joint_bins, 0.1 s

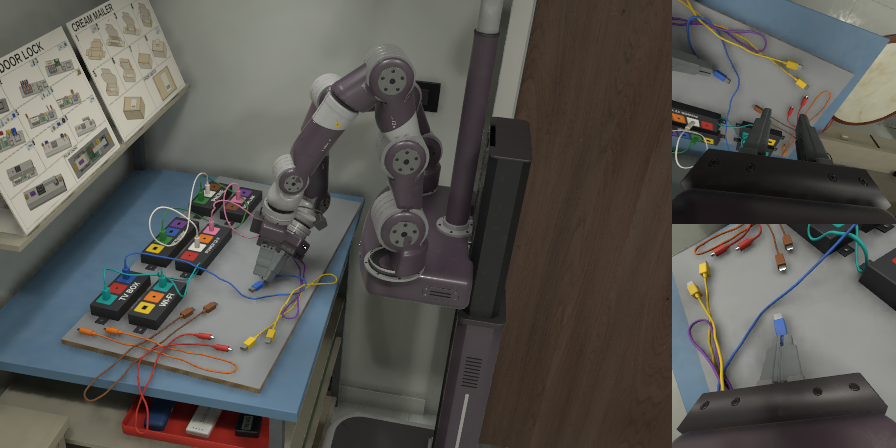R joints -26 25 53 103 147 47 -1, 375 67 33, 37 63 -69, 87 -50 1, 3. L joints 17 4 -2 145 8 19 -19, 331 262 203, 24 2 -97, -10 100 0, 36. Torso joints 752. Base. Camera -19 1512 1074, 14 -85 -51, -98 -19 6

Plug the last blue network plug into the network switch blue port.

128 128 128 128 128 128 128 56 128 128 128 128 128 128 128 97 128 128 128 128
